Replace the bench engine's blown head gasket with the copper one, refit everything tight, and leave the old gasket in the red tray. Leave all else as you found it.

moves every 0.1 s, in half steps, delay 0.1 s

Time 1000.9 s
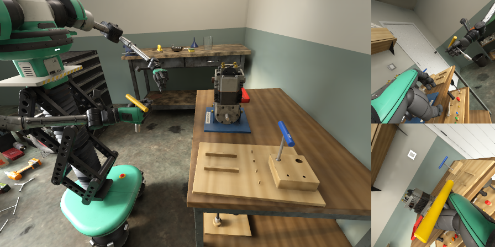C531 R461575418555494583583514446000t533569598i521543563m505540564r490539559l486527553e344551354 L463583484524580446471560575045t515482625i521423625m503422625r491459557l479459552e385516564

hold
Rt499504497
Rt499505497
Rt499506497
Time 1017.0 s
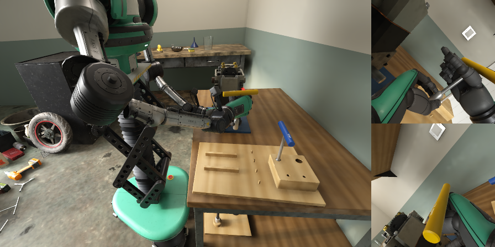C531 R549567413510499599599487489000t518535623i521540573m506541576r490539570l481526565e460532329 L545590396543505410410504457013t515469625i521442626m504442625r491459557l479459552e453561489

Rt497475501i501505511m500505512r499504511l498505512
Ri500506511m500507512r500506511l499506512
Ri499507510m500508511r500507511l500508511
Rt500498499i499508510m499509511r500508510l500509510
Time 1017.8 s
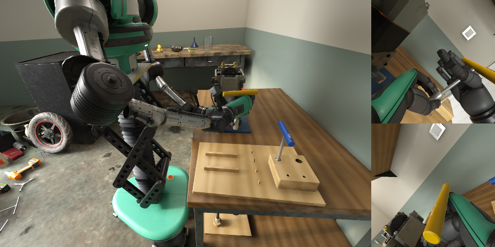C531 R549567413511499599599487489037t515505624i522555599m505560605r488555598l477545595e460532329 L545590396543505410410504457013t515469625i521442626m504442625r491459557l479459552e453561489

Ri500494502m500503506r500503506l495513506
R498500500t500499500i499493501m500503505r500503505l497512505
R498502500t500500499i499496503m500503505r500503505l498509504
R496502500i499501505m500503505r500503505l500507503
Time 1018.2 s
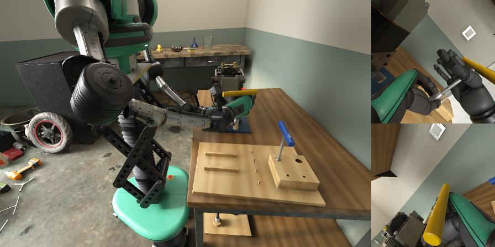C531 R549567413511499599599487489036t515505625i521548602m505564613r488560606l471561603e459532329 L545590396543505410410504457013t515469625i521442626m504442626r491459557l479459552e453561489

R496504498t500501500i500508507m499503505r500503505l501506502
R494504496i500509508m499504505r500503505l501505502
R494504496i501508506m500504504r500504505l500504502
R496502498i500506505m500505504r500504504l500504502
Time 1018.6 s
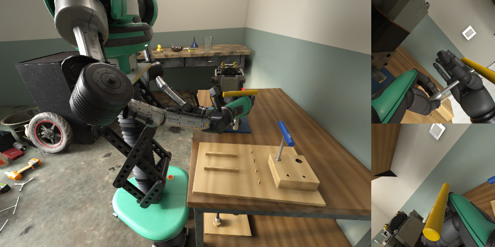C531 R549568413510499599599487490040t515506624i520554610m504568619r488564612l472567606e459532329 L545590396543505410410504457013t514469625i521442626m504442625r491459557l479459552e453561489

Ri500505505m500505504r500505504l500504502
Ri500504504m500504503r499505504l499504501
Ri500504504m500502502r499505504l499505501
Ri500504504r500505503l499504501
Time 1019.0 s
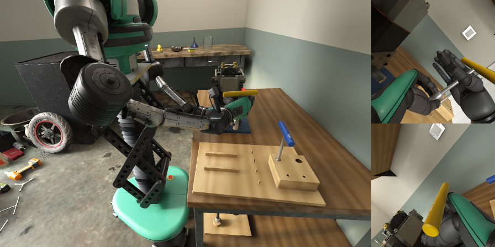C531 R548568412510499599599487490047t515506624i521562617m504575625r488571618l471573608e459532329 L545590396543505410410504457013t514469625i521442626m504442625r491459557l479459552e453561489

Ri500504503r500504502
Ri500505503
Ri500505503r500501501
R500500502i500505503
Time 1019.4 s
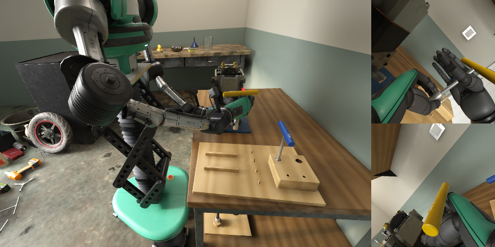C531 R548568412510499599599487490050t515506624i521567621m504575625r488575621l470577609e459532329 L545590396543505410410504457013t514469625i521442626m504442625r491459557l479459552e453561489

Ri500505503
Ri500504502
hold
hold
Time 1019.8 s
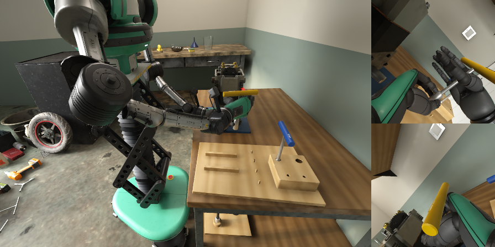C531 R548568413510499599599487490054t515506624i521575625m504575625r488576622l470577609e459532329 L545590396543505410410504457013t514469625i521442626m504442625r491459557l479459552e453561489

R497500484
R496500468
R494500454
R494500450
R493500438
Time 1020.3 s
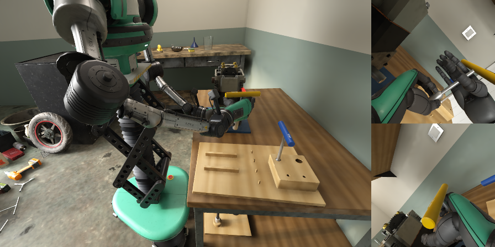C531 R548568408511499599599487489054t515506624i521575625m504575625r488576622l470577609e458530327 L545590396543506410410504457013t514469625i521441626m504442625r491459557l479459552e453561489

R492500428
R492500422
R492502420
R493500432
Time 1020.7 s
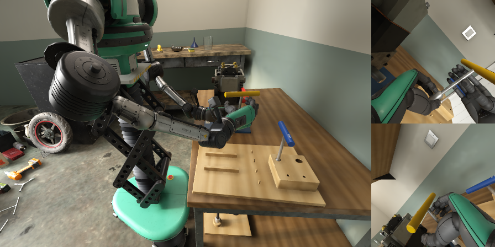C531 R546569392511499599599487489054t515506624i521575625m504575625r488576622l470577609e455524323 L545590396543506410410504457013t514469625i521441626m504442625r491459557l479459552e453561489

R494500448
R498500472
hold
R500498500
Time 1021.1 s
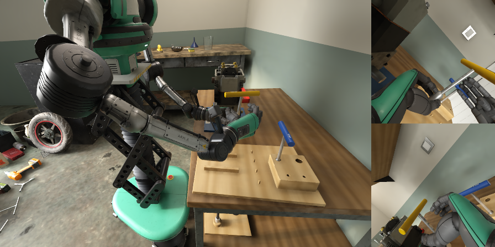C531 R545569383511499599599487489054t515506624i521575625m504575625r488576622l470577609e454522321 L545590396543506410410504457013t514469625i521441626m504442625r491459557l479459552e453561489

hold
hold
Rt500502500i500511500m500511500r500511500l502511500
Rt500496500i500517500m500513500r500513501l501516499
Rt500490500i500519500m500518500r500514500l501517496
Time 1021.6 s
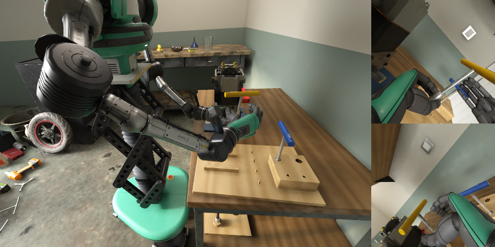C531 R545569383511499599599487489056t515506624i521577625m504578625r488579622l471580610e454522321 L545590396543506410410504457013t514469625i521441626m504442625r491459557l479459552e453561489

Rt500486500i500518500m500517500r500517499l501514494
Rt501488499i500512499m500517499r500515499l501511495
Rt500491498
Ri500503499m500506500r500505500
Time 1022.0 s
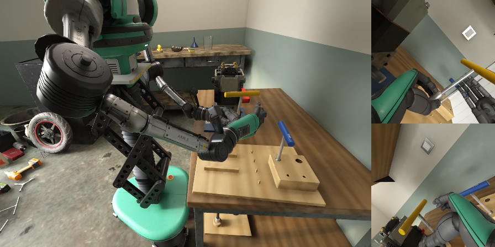C531 R545569383511499599599487489095t515492624i521601626m504603625r488602622l472602603e454522321 L545590396543506410410504457013t514469625i521441626m504442625r491459557l479459552e453561489

Rr500504500l500501499
Rt500499500
Rt500496498i501511495m500513497r499511497l497506496
Rt501491497i502512495m500520494r498519492l494511492
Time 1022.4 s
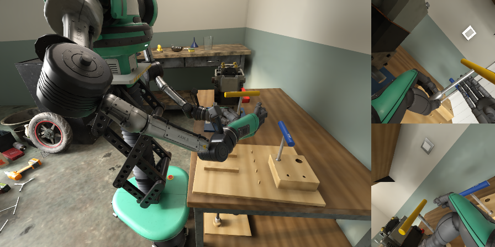C531 R545569383511499599599487489096t515487623i521605624m504607625r487607621l472604602e454522321 L545590396543506410410504457013t514469625i521441626m504442625r491459557l479459552e453561489

Rm500518494r498519491l495511492
Rm500512495r498513493
Rm500508497r499506496
Rm500507498
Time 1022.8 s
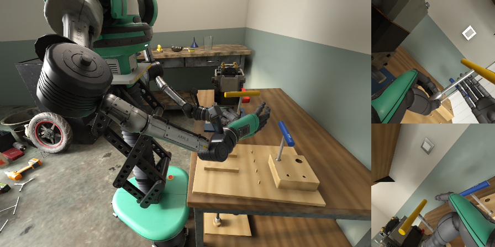C531 R545569383511499599599487489096t516479620i523616620m504630618r485629612l466616593e454522321 L545590396543506410410504457013t514469625i521441626m504442625r491459557l479459552e453561489

hold
hold
Ri500501500
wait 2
R493484489 L508500499498496498500
R488466475 L518500499496492498500
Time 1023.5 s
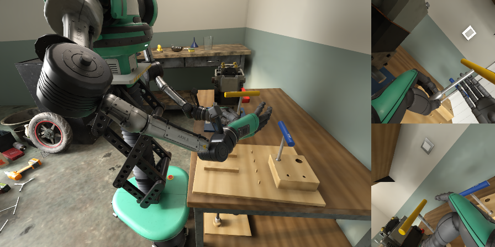C531 R545569383511499599599487489096t516479620i523616620m504635617r485630611l466616593e454522321 L545590396544505410410504457013t514469625i521441626m504442625r491459557l479459552e454561488

R481446459 L524500498496488496500e525494480
R474434450 L526500498496488496500e528494480
R472424444 L526500498496488496500e530492478
R469422442 L528500498496488496500e530490476
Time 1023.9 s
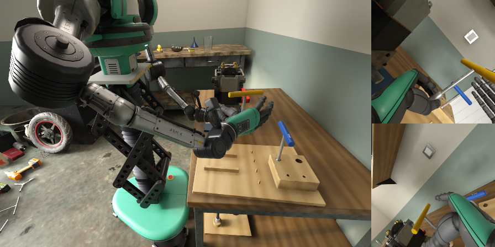C531 R541558374511500599599487489096t516479619i523616620m504635617r485630611l466616593e447510315 L550590396550502414414504450013t514469625i521441626m504442625r491459557l479459552e459559484

R469418442 L526500498496488496500e530488474
R469420442 L526502500496488496500e530488472
R472422444 L526500498496488496500e530486470
R474430448 L524500498496488496500e528486470
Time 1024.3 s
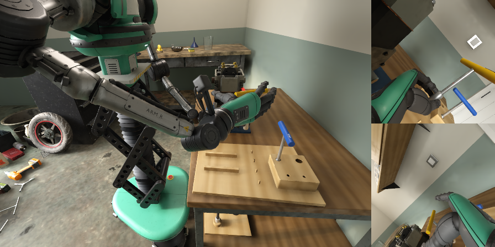C531 R535542362511500599599487489096t516479619i523616620m504635617r485630611l466616593e439496311 L556591395557498418418505443013t515469625i521441626m504442625r491459557l479459552e465557479

R479444458 L516498499
R486460471
R493478485
hold
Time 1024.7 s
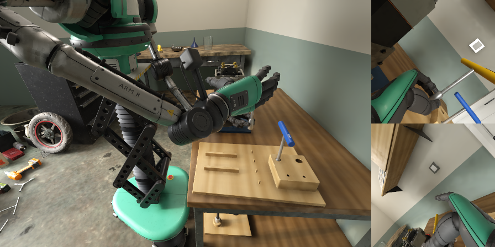C531 R531533355511500599599487489096t516479619i523616620m504635617r485630611l466616593e436489310 L559590395561496421421505439013t515469625i521441626m504442625r491459557l479459552e468556476

hold
hold
hold
R502500502
R508500505496504498500
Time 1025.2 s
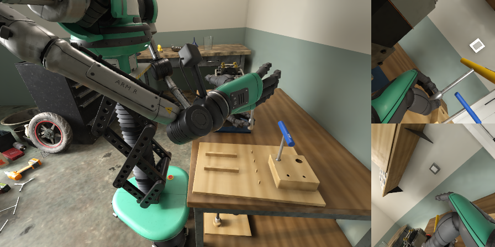C531 R531532354510499599599487490096t516479619i523616620m504635617r485630611l466616593e435489310 L559590395561496421421505439013t515469625i521441626m504442625r491459557l479459552e467556476

R521502508490508495500
R533504509483512493500
R543508515479514492500
R553508516473518492500
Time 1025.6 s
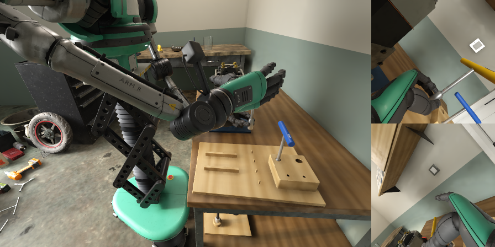C531 R535532356515505599598483486096t516479619i523616620m504635617r485630611l466616593e436489310 L558590395561496421421505439013t515469625i521441626m504442625r491459557l479459552e467556476

R560508519467520491500
R566508521463522491500
R568508523457522491500
R568508523451522494500
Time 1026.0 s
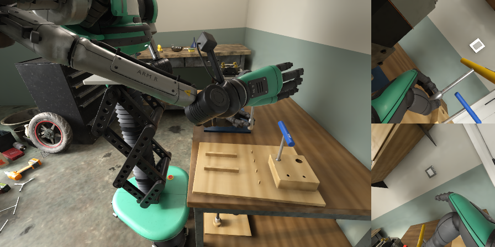C531 R547535359528524593594474478096t516479619i523616620m504635617r485630611l466616593e438492311 L558591395561496421421505439013t515469625i521441626m504442625r491459557l479459552e467556476

R564506523446522496500e524508500
R558506524444518498500
R552502524440514501500
R542504521436510505500
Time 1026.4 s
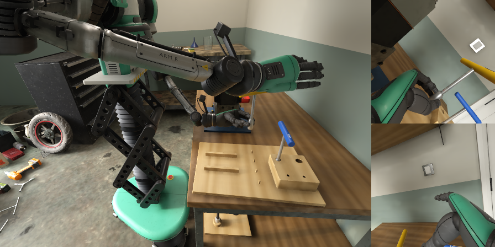C531 R561537363541552575590463477096t516479619i523616620m504635617r485630611l466616593e443495311 L558590395561496421421505439013t515469625i521441626m504442625r491459557l479459552e467556476

R532498520435508509500e535506505
R518494519433502511500
R503496516433498515500
R495486512433494515500
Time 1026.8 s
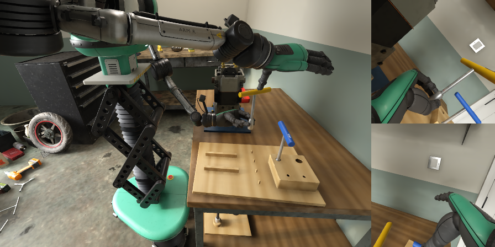C531 R567540367540581543591460490096t516479619i523616620m504635617r485630611l466616593e450496312 L559591395561496421421505439013t515469625i521441626m504442625r491459557l479459552e467556476

R485484509435490519500
R476482506439488519500
R470480502443486520500
R466478501447486520500
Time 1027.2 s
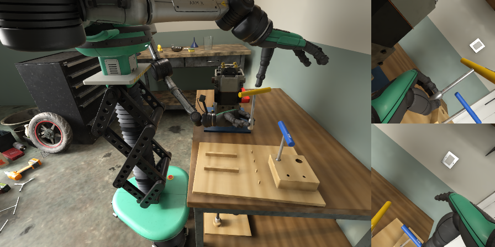C531 R564537367527596501595474515096t516478619i523616620m504635617r485630611l466616593e458495314 L559591395561496421421505439013t515469625i521441626m504442625r491459557l479459552e467556476

R466476497451486520500
R468476497457488519500
R470478496463490517500
R476480496471490512500
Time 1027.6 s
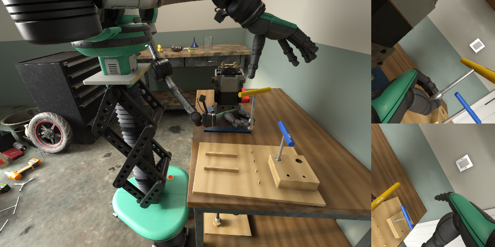C531 R557533366517595474596491528096t516478619i523616620m504635617r485630611l466616593e462494315 L558590395561496421421505439013t515469625i521441626m504442625r491459557l479459552e467556476

R480484496479492510500
R488490497487496507500
R494494500
R498498500498500502500
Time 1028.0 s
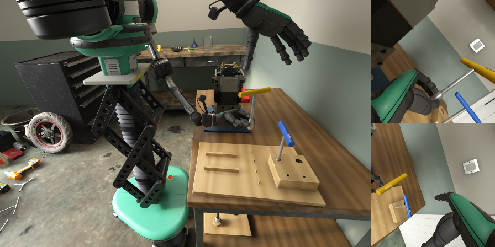C531 R553530364512591460594503534096t516478619i523616620m504635617r485630611l466616593e464493316 L558590395561496421421505439013t515469625i521441626m504442625r491459557l479459552e467556476

hold
hold
R500500504
R502506520
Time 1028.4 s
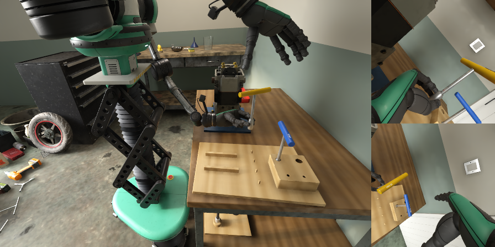C531 R553529364511591459594504534096t516478619i523616620m504635617r485630611l466616593e464493316 L559590395561496421421505439013t515469625i521441626m504442625r491459557l479459552e467556476

R505516540
R509526563498500498500
R512532581
R511534593
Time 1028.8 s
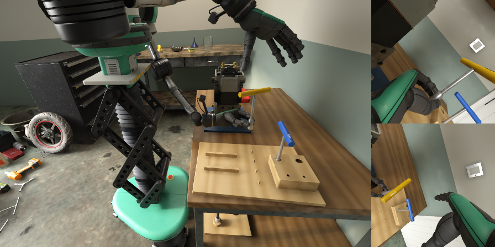C531 R554533373512590458594504534096t516478619i523616620m504635617r485630611l466616593e470495318 L558590395561496421421505439013t515469625i521441626m504442625r491459557l479459552e467556476

R511538595500500498500e568522549
R511542587e560520549
R508546574498500498500
R504546546
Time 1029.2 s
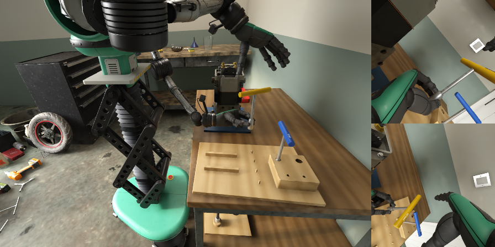C531 R556541391512590458594503534096t516478619i523616620m504635617r485630611l466616593e483499328 L559590395561496421421505439013t515469625i521441626m504442625r491459557l479459552e468556476

R502542522
R500526506
hold
hold
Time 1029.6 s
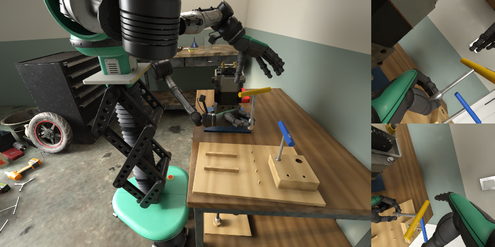C531 R557548396512590457594503534096t516478619i523616620m504635617r485630611l466616593e487504332 L559590395561496421421505439013t515469625i521441626m504442625r491459557l479459552e468555476

hold
R498516504
R497534508498498498500
R497546508
R498544504498496500500
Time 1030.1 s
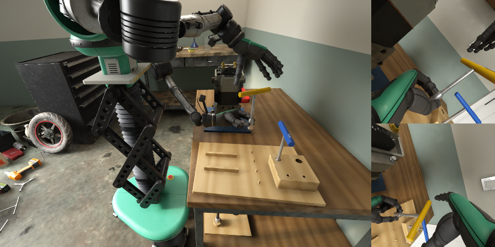C531 R556551396513589457594503534096t516478619i523616620m504635617r485630611l466616593e487505333 L558590395561496421421505439013t515469625i521441626m504442625r491459557l479459552e468555476

R502536496500498500500
R501528492
R501516492
hold
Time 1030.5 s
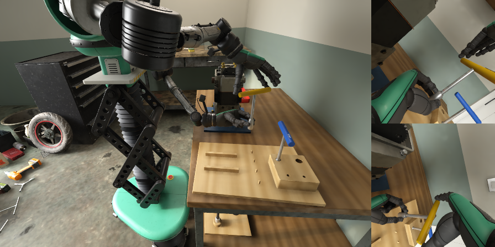C531 R557559396513589457594503535096t516478619i523616620m504635617r485630611l466616593e486508333 L559591395561496421421505439013t515469625i521441626m504442625r491459557l479459552e468555476

hold
hold
Rt499512504m500487506
Rt499522505m500480509
Rm500481508
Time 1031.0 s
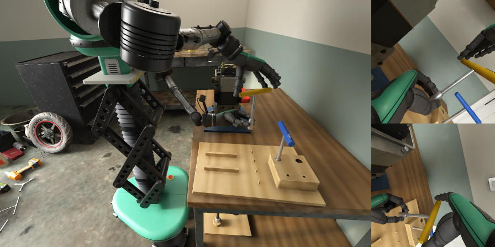C531 R557560396514589457594503535096t515485622i523616620m504627621r485630611l466616593e486508333 L559591395561496421421505439013t515469625i521441626m504442625r491459557l479459552e468555476

Rt499509500m500484504
Rt501507501m500479506
Rt500507501
Rt500508502m501482505
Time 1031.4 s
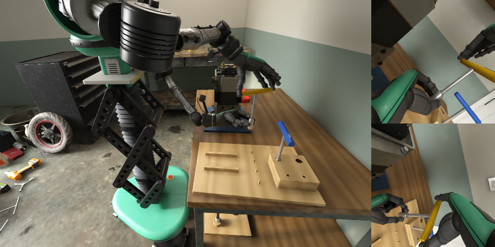C531 R557560396514589457594503535096t516491622i523616620m503621623r485630611l466616593e486508333 L558590395561496421421505439013t515469625i521441626m504442625r491459557l479459552e468555476

Rt502509502m502485504
hold
Rt502509502m502486504
hold
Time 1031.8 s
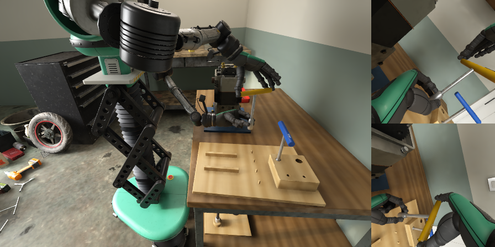C531 R557560396514589457594502535096t520490621i523616620m503619624r485630611l466616593e486508333 L558591395560496420421505439012t515469625i521441626m504442625r491459557l479459552e468555476

hold
Lt500517499i500490500m500489500
Lt502522498i499491500m501490499
Lt505520498i498491500m501490499
Lt501510499i500488500m500488500
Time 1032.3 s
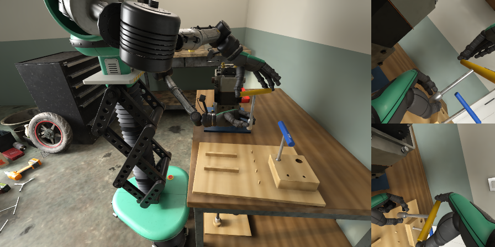C531 R557560395514589457594503535096t522489621i523616620m504618625r485630611l466616593e486508333 L559590395561496421421505439036t516485624i520434626m504434625r491459557l479459552e468555476

Lt498500500i501492500m499491501
Lt497494501m499495501
Lt498493501
Lt499495500
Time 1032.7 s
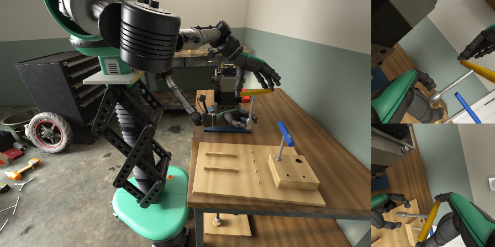C531 R557560396513589457594503535096t522489621i523616620m504618625r485630611l466616593e486508333 L559590395561496421421505439048t516487624i521425626m504424625r491459557l479459552e468555476

Lt500497500
hold
Li500500499
hold
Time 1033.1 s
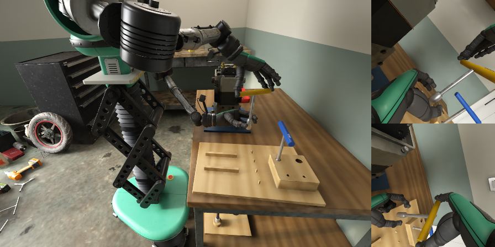C531 R557560396513589457594503535096t522489621i523616620m504618625r485630611l466616593e486508333 L559590395561496421421505439043t515482624i521425626m504424625r491459557l479459552e468555476

hold
L487500519e490510527
R498494498 L471498534e480518554
R497480488500498500500 L453480536506502498500e463524571
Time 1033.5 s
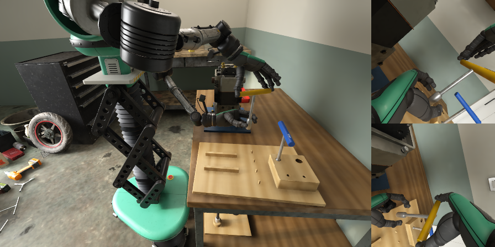C531 R557560395513589457594503535096t522489621i523616620m504618625r485630611l466616593e486508333 L558590396561496421421505439042t515482624i521425625m504424625r491459557l479459552e467556477

R494462476500494500500 L443450518511506493500
R489448461500488498500 L440424503517510489500
R484440451500482498500 L441406491521514486500
R484438447502474498500 L451392490525516484500
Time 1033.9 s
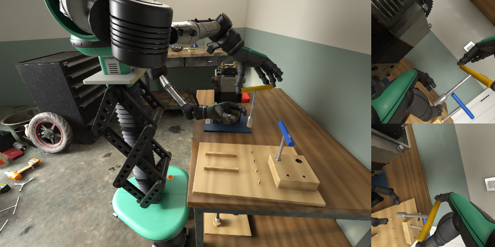C531 R556552390517589458591502540096t522489621i523616620m504618625r485630611l466616593e479503326 L546580401557501418419514444042t515482624i521425625m504424625r491459557l479459552e455561494

R482440447502466500500 L464386497527518482500
R482442447502464498500 L478382506529518480500e473500542
R482444449502464498500 L489380511530520480500e498496548
R484450455502470498500 L493378515532520479500e520492553
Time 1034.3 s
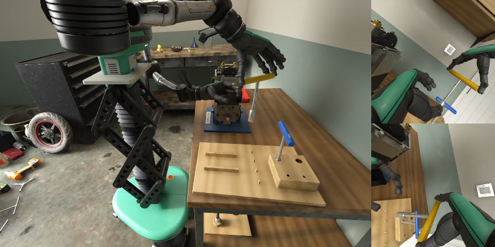C531 R552541380527589464580500560096t522488621i523616620m504618625r485630611l466616593e464496316 L539558400547511413415533458042t515482624i521425625m504424625r491459557l479459552e449561502

R487460465502476500500 L493378519534520477500e555484568
R492478481502486500500 L499386532536522475500e598462597
R499492492 L508402546540526475500e628432622
L517418559542526475500
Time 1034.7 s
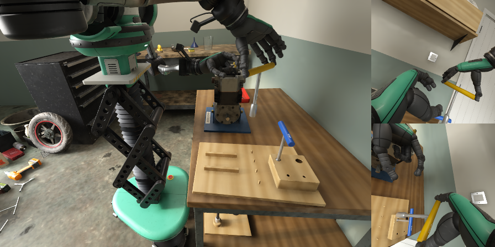C531 R550534374533589469570499571096t522488621i523616620m504618625r485630611l466616593e457493313 L537538404538523411417552478042t515482624i521425625m504424625r491459557l479459552e459557514

L521432567544526474500
L521438569542526477500e592348619
L519442567540524477500e570330605
L521452567536522479500e543326587
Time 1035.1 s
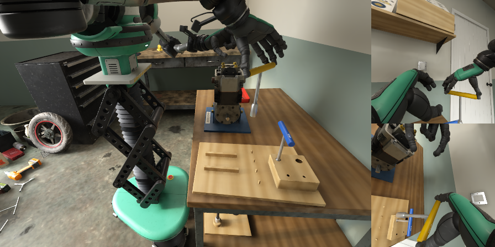C531 R551534374533589469570499571096t522488621i523616620m504618625r485630611l466616593e457493313 L540523418527546416428568514042t515482624i521425625m504424625r491459557l479459552e485525544

R498498500 L525462568533520481500e517336569
L532470574533520481500e494358553
L539482587533520481500e473386544
L546490601532520479500
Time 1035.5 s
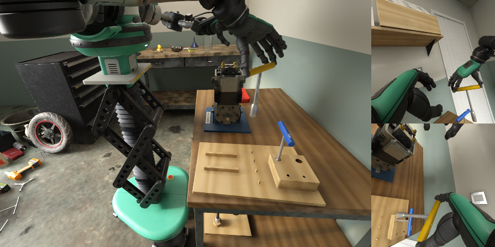C531 R551534374533589469570499571096t522488621i523616620m504618625r485630611l466616593e457493313 L544518429524560424440571537042t515482624i521425625m504424625r491459557l479459552e486502554

L548500607534520479500e460452527
L548504607535520481500e464482521
L550514604533518483500e475506512
L554526600527516486500
